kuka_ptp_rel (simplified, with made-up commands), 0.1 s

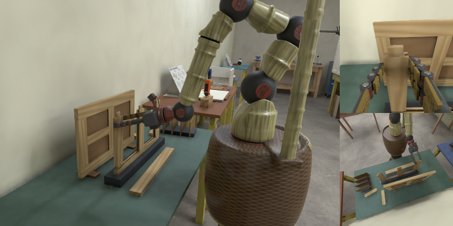R joints 0 -26 85 105 -160 57 -6, 557 -78 275, 91 -28 -30, -30 -96 0, 49. Torso joints 293. Base. Camera 349 959 627, 1 -96 -28, -100 -2 4

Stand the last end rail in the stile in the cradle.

PTP_REL {A1 -0.01, A2 0.39, A3 0.27, A4 -0.42, A5 -0.04, A6 0.21, A7 0.08}
GRIP(39.8)
